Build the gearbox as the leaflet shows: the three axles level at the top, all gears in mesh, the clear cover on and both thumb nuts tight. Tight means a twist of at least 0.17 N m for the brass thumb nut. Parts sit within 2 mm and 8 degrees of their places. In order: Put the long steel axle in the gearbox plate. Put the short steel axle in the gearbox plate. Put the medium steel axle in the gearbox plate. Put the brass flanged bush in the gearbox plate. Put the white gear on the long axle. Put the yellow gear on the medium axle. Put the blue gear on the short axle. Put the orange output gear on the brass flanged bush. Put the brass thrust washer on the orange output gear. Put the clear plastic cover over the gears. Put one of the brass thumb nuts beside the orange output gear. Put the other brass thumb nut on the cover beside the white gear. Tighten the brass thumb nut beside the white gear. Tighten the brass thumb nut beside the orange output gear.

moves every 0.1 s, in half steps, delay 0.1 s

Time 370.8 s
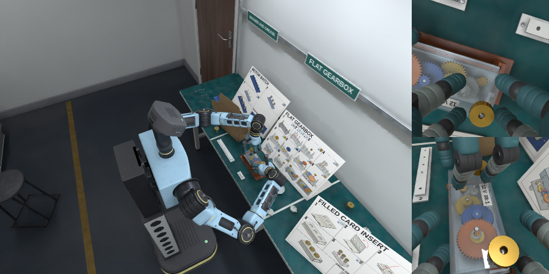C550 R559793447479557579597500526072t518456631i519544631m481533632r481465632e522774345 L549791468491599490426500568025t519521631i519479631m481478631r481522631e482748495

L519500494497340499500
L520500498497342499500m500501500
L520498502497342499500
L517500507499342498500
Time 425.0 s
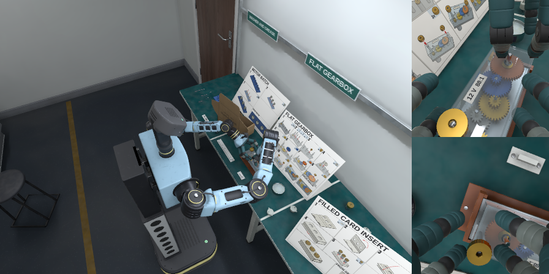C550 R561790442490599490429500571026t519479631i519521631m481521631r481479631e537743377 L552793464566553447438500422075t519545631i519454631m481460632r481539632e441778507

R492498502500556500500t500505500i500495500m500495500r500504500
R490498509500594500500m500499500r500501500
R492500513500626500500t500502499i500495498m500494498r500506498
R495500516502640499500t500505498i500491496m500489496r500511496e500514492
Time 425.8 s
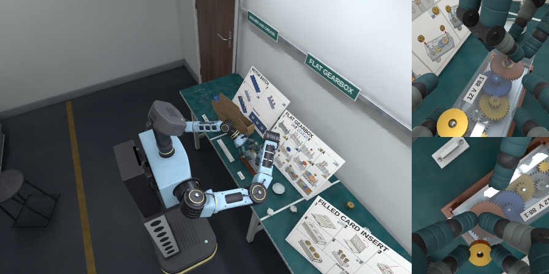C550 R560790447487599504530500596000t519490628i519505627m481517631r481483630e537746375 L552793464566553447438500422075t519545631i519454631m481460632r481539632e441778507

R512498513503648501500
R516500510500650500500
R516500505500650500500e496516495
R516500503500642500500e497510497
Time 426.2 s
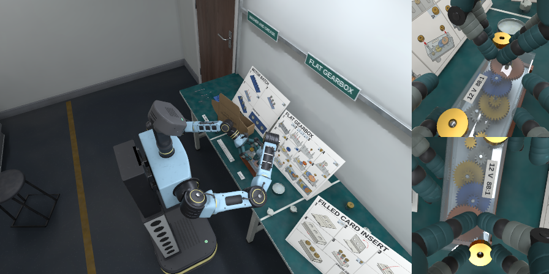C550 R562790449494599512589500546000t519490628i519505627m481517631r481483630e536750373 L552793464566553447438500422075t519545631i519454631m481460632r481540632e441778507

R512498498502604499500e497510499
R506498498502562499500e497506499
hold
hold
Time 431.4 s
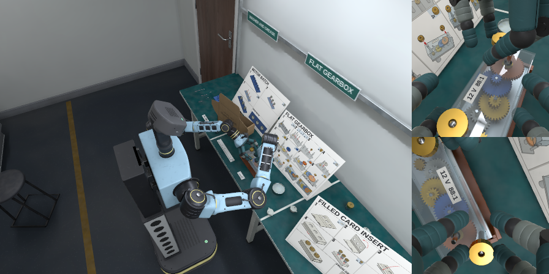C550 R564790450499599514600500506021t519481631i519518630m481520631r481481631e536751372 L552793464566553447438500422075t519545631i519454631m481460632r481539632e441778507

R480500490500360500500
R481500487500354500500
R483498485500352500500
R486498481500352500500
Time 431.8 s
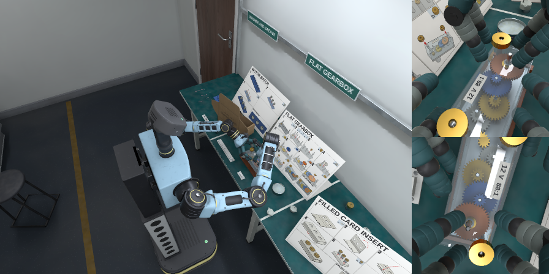C550 R560790448489599509562500578025t519479631i519520631m481521631r481479631e536749373 L552793464566553447438500422075t519545631i519454631m481460632r481539632e441778507

R489498478500352500500e505474515
R495498477500352500500e505472515
R499498477498352501500
R504498478498352501500
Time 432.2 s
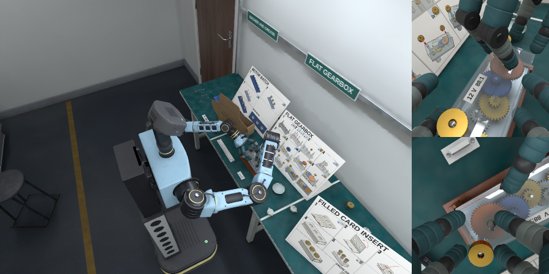C550 R559790445486599500498499600025t519479631i519520631m481521631r481479631e537746375 L552793464566553447438500422075t519545631i519454631m481460632r481539632e441778507

R506498479497360499500
R506498486500396500500
R503498491500438500500
hold
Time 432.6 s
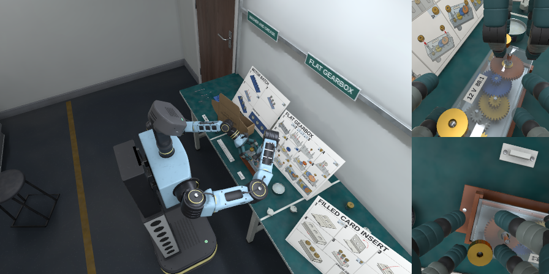C550 R561790442490599491432500574025t519479631i519520631m481521631r481479631e537743376 L552793464566553447438500422075t519545631i519454631m481460632r481539632e441778507

hold
hold
hold
R496498499500506500500t500505500i500495500m500496500r500505500
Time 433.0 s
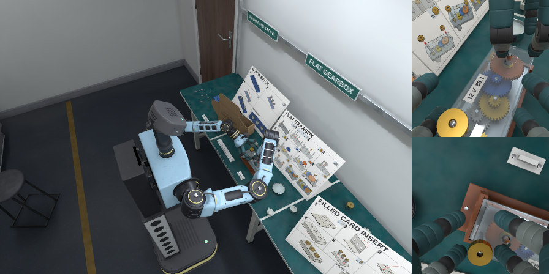C550 R561790442490599490429500571025t519479631i519520631m481521631r481479631e537743377 L552793464566553447438500422075t519545631i519454631m481460632r481539632e441778507

R496498499500518500500
R493498504500556500500t500505500m500496500r500505500
R490500509500594500500t500504500i500496500m500496500r500499500
R490500514500626500500t500501500i500499500m500498500r500503499e498514494
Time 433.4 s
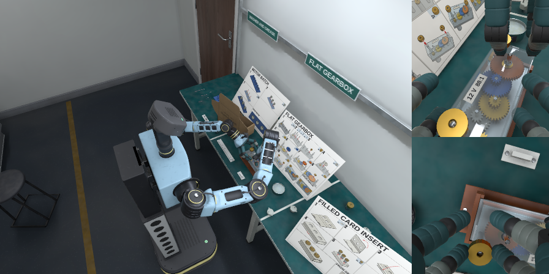C550 R560790443489599492441500581016t519484631i519516631m481518631r481481632e537743377 L552793464566553447438500422075t519545631i519454631m481460632r481539632e441778507

R491500518502640499500t500503499i500494498m500493498r500508498e500516492
R497500518502646499500t500506497i500490496m500488495r500515495e500514487
R502498518502648499500t500508497i500487495m500485494r500516494
R505498517500648500500i500491496
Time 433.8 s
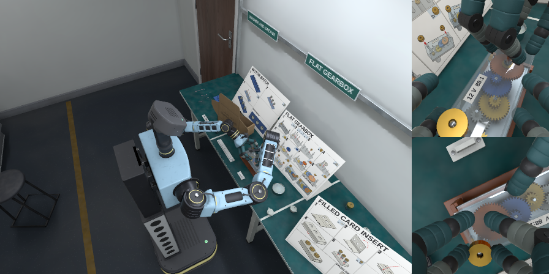C550 R560790446487599501510500599004t519489629i519509629m481517631r481483631e537745375 L552793464566553447438500422075t519545631i519454631m481460632r481539632e441778507

R509498514503648501500t500502499
R512498511502648499500t500499500i500501500m500490496r500510496
R513498508502648499500t500495502i500507503m500496499r500504499
R516498505502650499500
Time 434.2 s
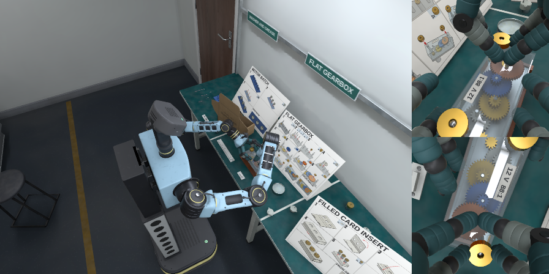C550 R561790449493599511584500554000t519490629i519506628m481518631r481483631e536749373 L552793464566553447438500422075t519545631i519454631m481460632r481539632e441778507

R518500503502642499500t500499500i500501500m500490497r500509497
R513498500502606499500t500505497i500493496m500485494r500515494
Ri500492496
Rt500504499r500514495
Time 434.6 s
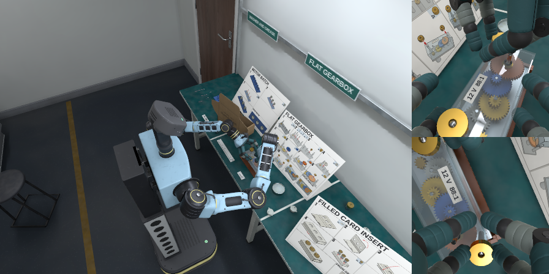C550 R564790450501599514600500498000t519491628i519506627m481518631r481484631e536752373 L552793464566553447438500422075t519545631i519454631m481460632r481539632e441778507

Ri500497499
Rt500496502i500506503m500495498r500504499
Rt500495502i500507503m500496499r500503499
hold
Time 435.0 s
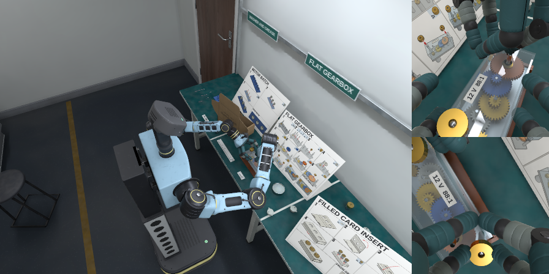C550 R564790450502599514600500491003t519489629i519508628m481518631r481483631e535752372 L552793464566553447438500422075t519545631i519454631m481460632r481539632e441778507

R497498497500494500500t500496501i500506502m500497499r500502499
R495498497500482500500t500494501i500508502m500500499r500498500
R491498497500446500500t500493501i500509502m500502500r500496500e504488501
R484500497500406500500t500494501m500502500r500496500e507482502
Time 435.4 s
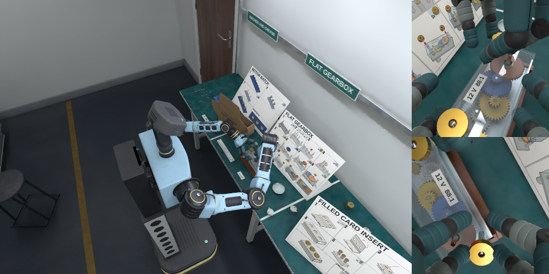C550 R564790450501599514600500497015t519484631i519515630m481520631r481482631e535752372 L552793464566553447438500422075t519545631i519454631m481460632r481539632e441778507

R481498493500376500500
R480498490500360500500
R481498487500356500500
R484498482500352500500i500501500
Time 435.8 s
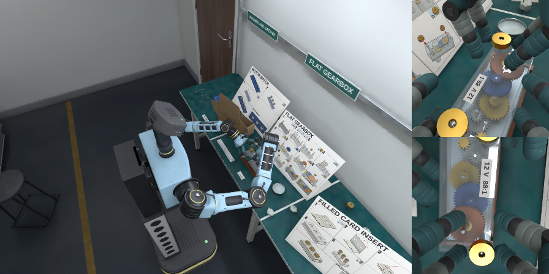C550 R561790449493599512582499557025t519479631i519520631m481521631r481479631e536750372 L552793464566553447438500422075t519545631i519454631m481460632r481539632e441778507

R488498481498352501500
R491498478498352501500
R493498479498352501500
R497498478500352500500
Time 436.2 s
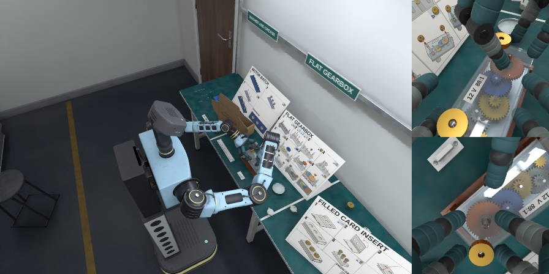C550 R560790446487599503518500598026t519479631i519521631m481521631r481479631e537747374 L552793464566553447438500422075t519545631i519454631m481460632r481539632e441778507

R502498479500352500500e502476514
R506498479498358501500e502474514
R506498486498396501500e501478510
R503498491498438501500
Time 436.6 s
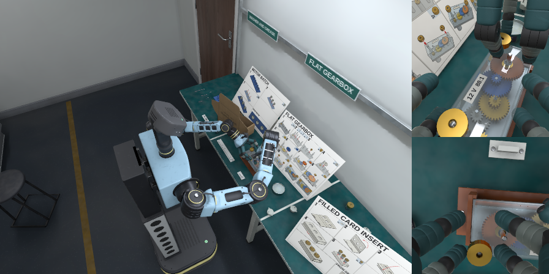C550 R560790443489599493443500582026t519479631i519521631m481521631r481479631e537744376 L552793464566553447438500422075t519545631i519454631m481460632r481539632e441778507

R500498494
hold
hold
hold
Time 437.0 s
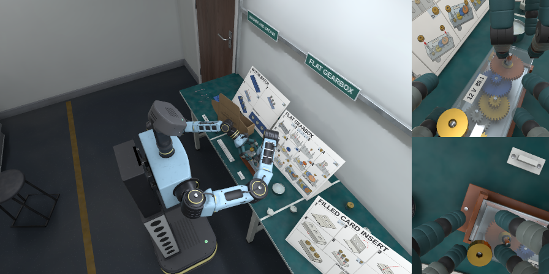C550 R561790442490599490429500571026t519479631i519521631m481521631r481479631e537742376 L552793464566553447438500422075t519545631i519454631m481460632r481539632e441778507

R497500499500506500500t500506500i500494500m500495500r500505500
R496500501502518499500
R493500504502556499500t500506500i500494500m500495500
R490498509502594499500t500501500i500498500m500499500r500501500
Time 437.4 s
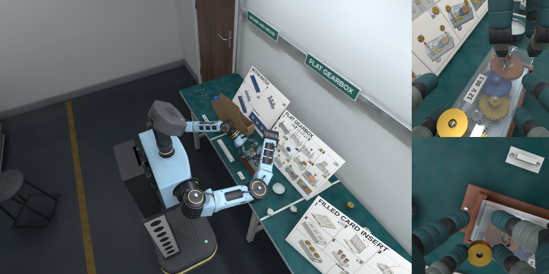C550 R561790442490599491433500574016t519484631i519517631m481518631r481481631e537742376 L552793464566553447438500422075t519545631i519454631m481460632r481539632e441778507

R492498513500626500500t500503499i500495498m500494498r500506498
R493498517500640500500t500506497i500490496m500489496r500512496
R497500518500646500500t500508496i500487494m500485494r500516494
R502498518502648499500e499516490
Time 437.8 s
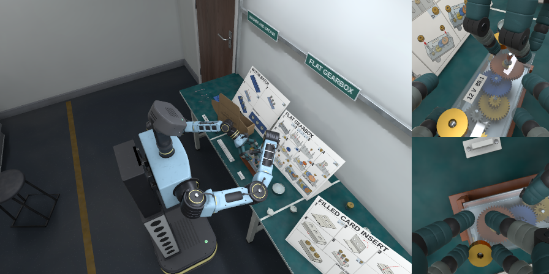C550 R559790445487599500500500600001t519490629i519508628m481517631r481482631e537746375 L552793464566553447438500422075t519545631i519454631m481460632r481539632e441778507

R505500517502648499500e499516490
R509498516502648499500t500499500i500501500m500490496r500510496e498514488
R512498513503648501500t500495502i500507503m500496499r500504499
R516498510503650501500
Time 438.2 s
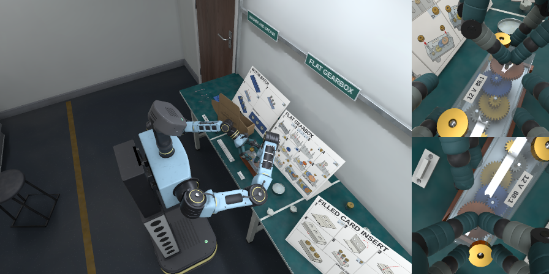C550 R560791448490599508564500577000t519491628i519506627m481517631r481482631e537748374 L552793464566553447438500422075t519545631i519454631m481460632r481539632e441778507

R516498505502650499500t500500501i500501501m500490497r500509497
R517500501502642499500t500505498i500493497m500484494r500515495
R512498498502604499500t500506498
R506498498502562499500m500485494
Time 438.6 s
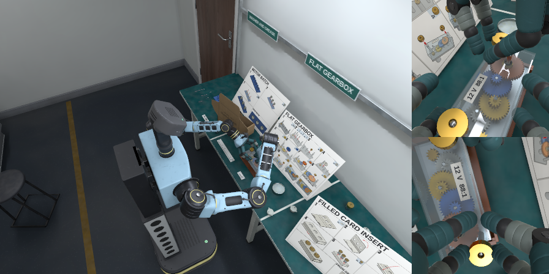C550 R564790450499599514600500509000t519491629i519506628m481518631r481483631e536751373 L552793464566553447438500422075t519545631i519454631m481460632r481539632e441778507

R501498497
Rt500496501i500505502m500494498r500504498
R497498497500502500500t500495502i500506503m500495499r500503499
Ri500506502m500495498
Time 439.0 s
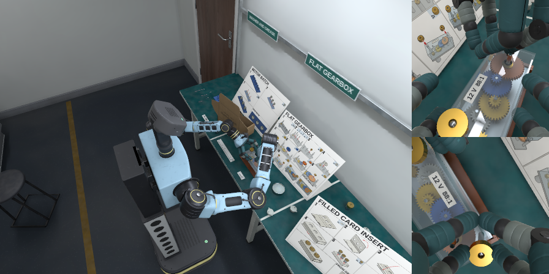C550 R564790450502599514600500491000t519490629i519507628m481518631r481482631e536752372 L552793464566553447438500422075t519545631i519454631m481460632r481539632e441778507

Rt500499500i500502500m500493497r500506498
R497500497500494500500t500498500i500502500m500495498r500504498
R495500497500482500500t500494500i500507501m500499499r500500499
R491498497500446500500t500492501i500510502m500502500r500497500
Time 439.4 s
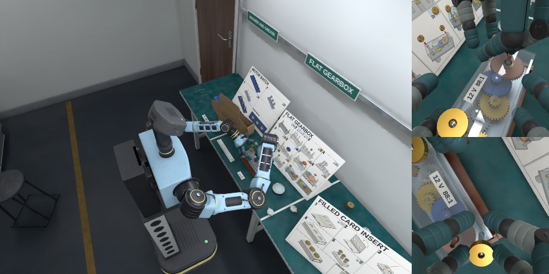C550 R564791450501599514600500492008t519487630i519511629m481519631r481482631e536752372 L552793464566553447438500422075t519545631i519454631m481460632r481539632e441778507

R484498495500406500500t500493501i500509502m500502500r500496501e507482502
R481498493500376500500m500502500r500497501
R480498490500360500500
R483498486500354500500
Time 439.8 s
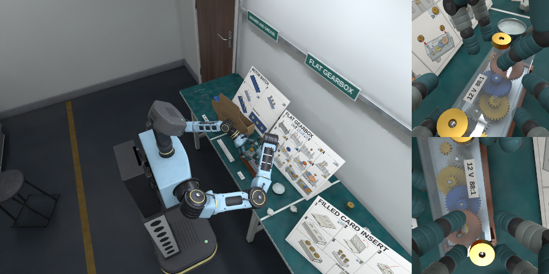C550 R562791449495599513592500539025t519479631i519520631m481521631r481479631e536750372 L552793464566553447438500422075t519545631i519454631m481460632r481539632e441778507

R484498484500352500500
R488498481500352500500
R489498478500352500500
R493498477498352501500
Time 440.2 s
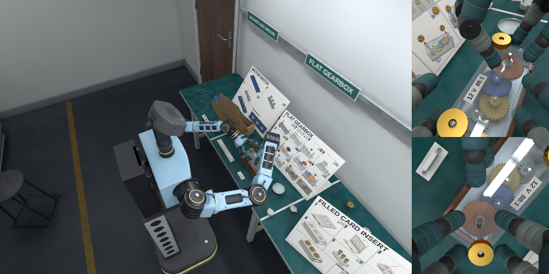C550 R560791446487599504527499596026t519479631i519521631m481522631r481479631e537747374 L552793464566553447438500422075t519545631i519454631m481460632r481539632e441778507

R497498478498352501500
R502498479498352501500e501476516
R506498479500358500500e504474511
R506498486500396500500
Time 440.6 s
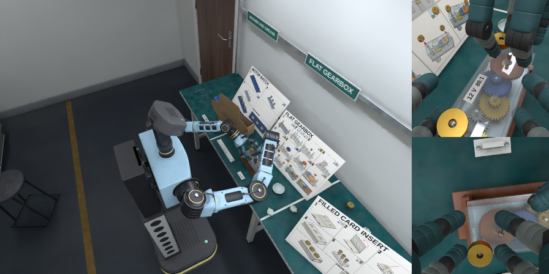C550 R560791444487599495459500591026t519479631i519521631m481521631r481479631e537745376 L552793464566553447438500422075t519545631i519454631m481460632r481539632e441778507

R503498491500438500500
hold
hold
hold
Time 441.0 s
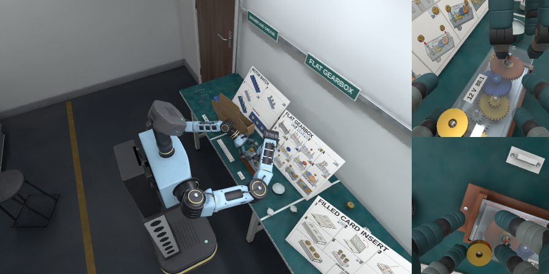C550 R561790442490599491430500571026t519479631i519521631m481521631r481479631e537742376 L552793464566553447438500422075t519545631i519454631m481460632r481539632e441778507

hold
R497500497500506500500t500504500i500495500m500495500r500505500
R497500499500518500500
R495500504500556500500t500504500i500495500r500506500
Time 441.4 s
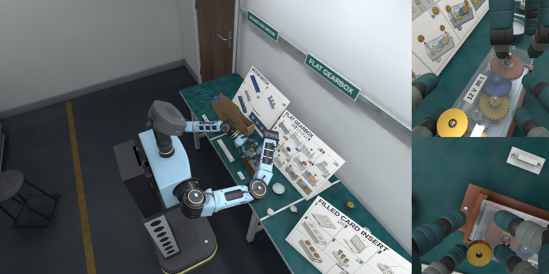C550 R561791442490599491431500573020t519482631i519518631m481519631r481481632e537742376 L552793464566553447438500422075t519545631i519454631m481460632r481539632e441778507

R490498509500594500500t500504500i500496500m500495500r500500499
R490498514500626500500t499500500i500498499m500498499r500503499
R493500517500640500500t500503499i500494498m500493498r500509497
R497500518500646500500t500505497i500489495m500488495r500515495e497520490
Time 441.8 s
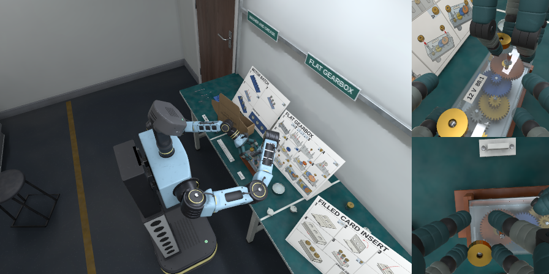C550 R560790444487599496471500596014t518484631i519514631m481518631r481480631e537744376 L552793464566553447438500422075t519545631i519454631m481460632r481539632e441778507

R502500518502648499500t500508497i500487495m500485494r500517494e500516485
R505498517502648499500t500505498i500491496
R509498516502648499500
R514498512502648499500i500498499
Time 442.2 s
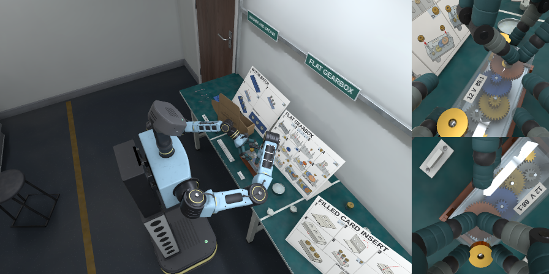C550 R560791448489599507556500583000t519490628i519504627m481517631r481483631e537747374 L552793464566553447438500422075t519545631i519454631m481460632r481539632e441778507

R517498507502650499500t500495502i500507503m500494498r500506498
R518498505502650499500i500508503m500495498r500505498
R519500500502642499500t500497501i500505502m500493498r500507498
R514500498502604499500t500503499i500496498m500486495r500513495
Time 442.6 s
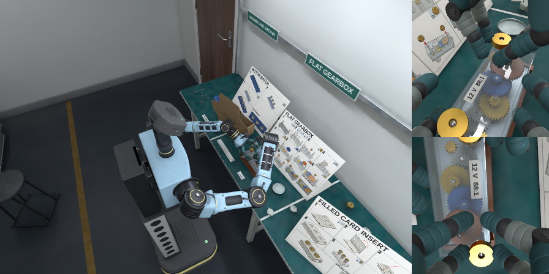C550 R563791450496599513596500527007t519486630i519509629m481519631r481483631e536750373 L552793464566553447438500422075t519545631i519454631m481460632r481539632e441778507

R507500496502562499500t500506498i500492496m500484494r500516494
Rt500505498
Rt500502499i500496498
hold
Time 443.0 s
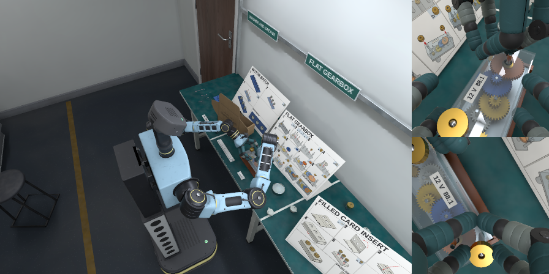C550 R564791450502599514600500491000t519491628i519504626m481518631r481483631e536752372 L552793464566553447438500422075t519545631i519454631m481460632r481540632e441778507

Rt500495502i500506503m500494498r500506498
R499498496t500495502i500508504r500505499
Ri500507503
hold
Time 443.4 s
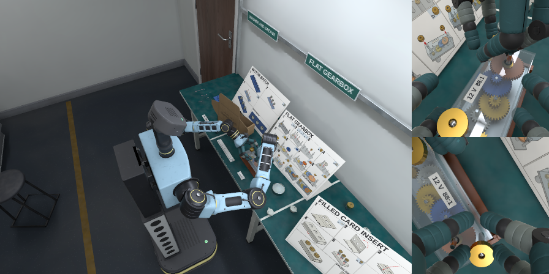C550 R564791450502599514600500491007t519486630i519509629m481519631r481483631e536752372 L552793464566553447438500422075t519545631i519454631m481460632r481539632e441778507

Rt500499500m500494498
R499498496500500500500
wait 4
R497500497500492500500t500499500i500501500m500495498r500504498
R494500495500480500500t500497501i500505501m500498499r500501499
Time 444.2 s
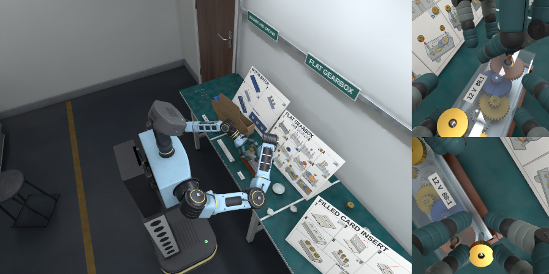C550 R564790450501599514600500490010t519485630i519511630m481519631r481482631e536752372 L552793464566553447438500422075t519545631i519454631m481460632r481539632e441778507

R490500495500444500500t500495501i500508501m500501500r500498500
R485500492499404498500t500495501i500508501m500502500r500497500
R481500491499374498500i500506501m500502500r500497500
R480500490500360500500r500497500
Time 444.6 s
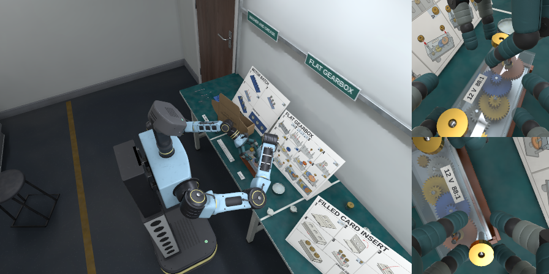C550 R563791450498599514599500514021t519481631i519518630m481520631r481481631e536751372 L552793464566553447438500422075t519545631i519454631m481460632r481539632e441778507

R481500487498356501500r500497500
R484498482500352500500
R487498479500352500500
R489498478500352500500r500500501e505474515
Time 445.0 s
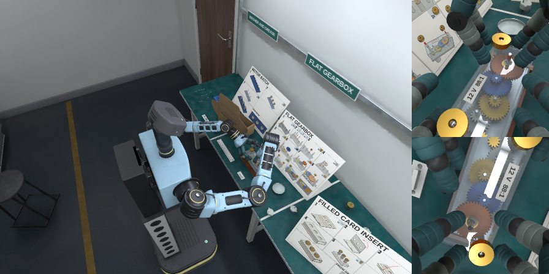C550 R561791448490599509563500578025t519479631i519521631m481521631r481478631e536749374 L552793464566553447438500422075t519545631i519454631m481460632r481539632e441778507

R493498479498352501500r500501500e503470518
R497498478498352501500
R504498478498352501500
R506498479498358501500
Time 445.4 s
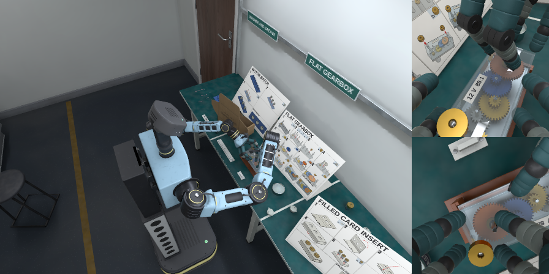C550 R560791445487599499488500599025t519479631i519521631m481521631r481478631e537745375 L552793464566553447438500422075t519545631i519454631m481460632r481539632e441778507

R506498486500396500500
R503498491500438500500
hold
hold
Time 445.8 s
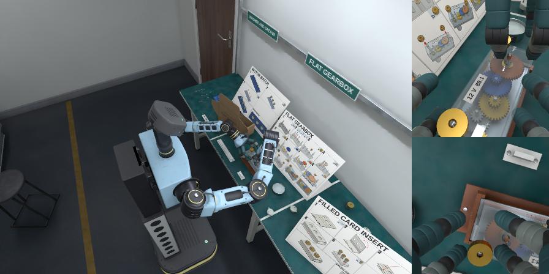C550 R561791442490599491432500574025t519479631i519521631m481521631r481479631e537743376 L552793464566553447438500422075t519545631i519454631m481460632r481539632e441778507

hold
hold
R496498499500506500500t500505500i500495500m500496500r500505500
R496498499500518500500
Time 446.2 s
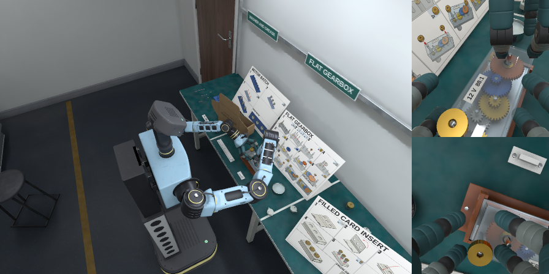C550 R561791442490599490429500571025t519479631i519521631m481521631r481479631e537743376 L552793464566553447438500422075t519545631i519454631m481460632r481539632e441778507

R491500505500556500500t500505500i500495500m500496500
R490500509500594500500t500504500i500496500m500496500r500499500
R490500514500624500500t500502499i500496499m500496499r500505498
R493500517500640500500t500504498i500492497m500491497r500510497e498514492
